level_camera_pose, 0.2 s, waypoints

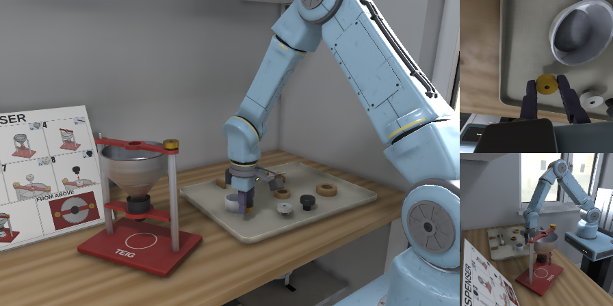R 36 398 826, 0 100 -1, 48 0 88, 29. Base. Camera 441, 0 30 95, 100 -1 0
R509599457500600499548500588029 B500500500

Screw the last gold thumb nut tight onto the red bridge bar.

R502588454500600499538500593000
